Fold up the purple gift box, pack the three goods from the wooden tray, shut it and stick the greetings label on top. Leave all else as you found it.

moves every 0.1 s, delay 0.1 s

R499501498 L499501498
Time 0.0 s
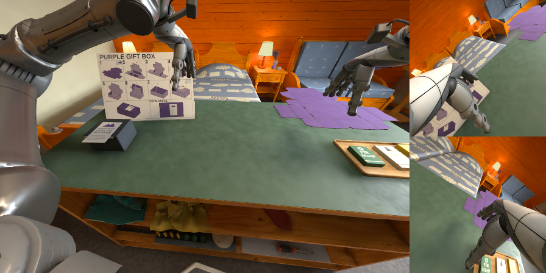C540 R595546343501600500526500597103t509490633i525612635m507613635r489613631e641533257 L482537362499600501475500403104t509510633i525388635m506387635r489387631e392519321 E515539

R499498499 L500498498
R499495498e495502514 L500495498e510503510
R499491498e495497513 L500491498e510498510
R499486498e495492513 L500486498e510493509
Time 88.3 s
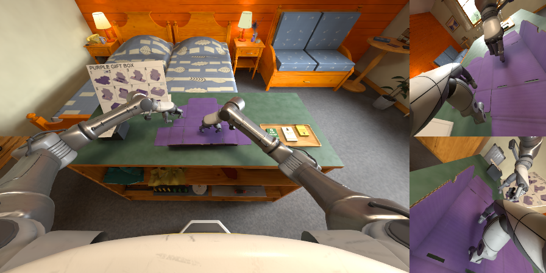C553 R505655376501599515400500507042t512510631i516591633m507547580r490544571e583618301 L454646391515598509411517457023t515477622i517421623m507453580r489457571e379592300 E500552

L495519509498511501500
L498521505499506501500
L499522503
Ri503512500 L500515501
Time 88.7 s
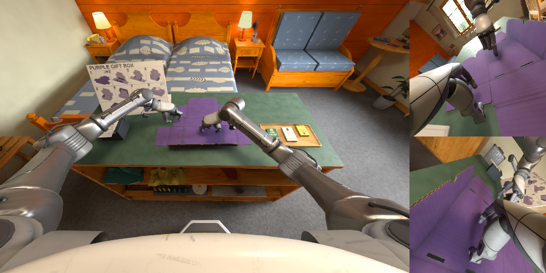C553 R505655376501599515400500507042t512510631i516591633m507547580r490544571e583618301 L452653395515599504405516472023t515477622i517421623m507453580r489457571e388593306 E500552

L499506500500500500500
hold
hold
L501504500
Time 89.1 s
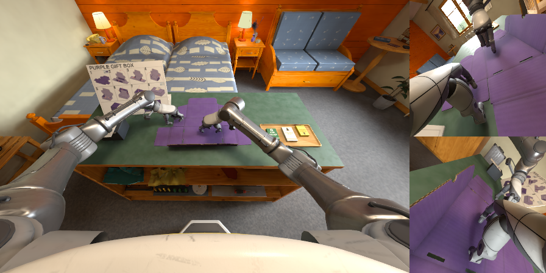C553 R505655376501599515400500507042t512510631i516591631m507547580r490544571e583618301 L452657395515599504405516473023t515477622i517421623m507453580r489457571e390594307 E500552

L505505500
L507504500
L507503499
Ri502511502 L505503499
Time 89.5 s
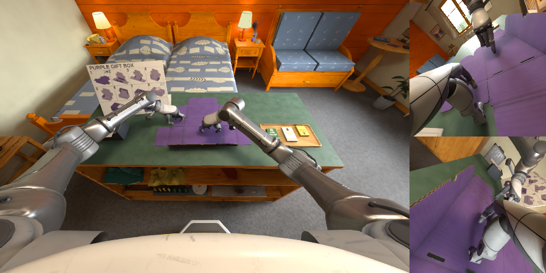C553 R505655376501599515400500507042t512510631i516592631m507547580r490544571e583618301 L454657395515599504405516473024t515477622i517421623m507453580r489457571e391594307 E500552

Rt500501500 L504504499
L502503499
L502502499t501495501
Ri503512502 L501501499500500499500
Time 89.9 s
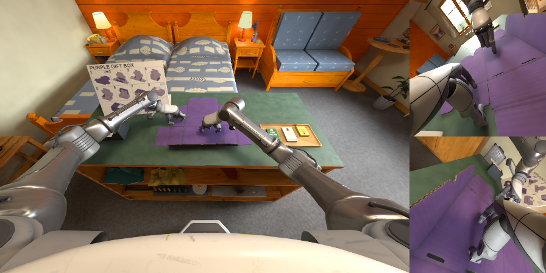C553 R505655376501599515400500507041t512511631i516591631m507547580r490544571e583618301 L455657395515599504405515473028t515481622i517421623m507453580r489457571e392594308 E500552

L501500499500500498500t501493500
L501499499501500497500
L501497499501500497500t502492499
L501495499501499495500t502491499
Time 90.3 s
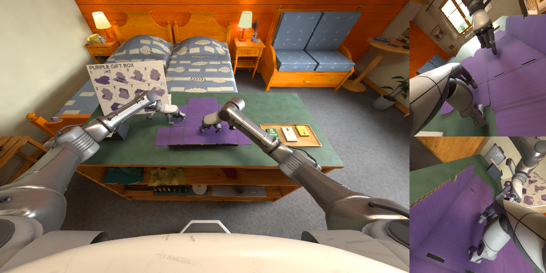C553 R505655376501599515400500507041t512511631i516591632m507547580r490544571e583618301 L456656395516599505405517473028t514481623i517421623m507453580r489457571e391595307 E500552

Rt500499500 L501494499502499493500
L501493499502500491500t502490498
L502491499503500489500t502489498
L502490499503500487500t502488497
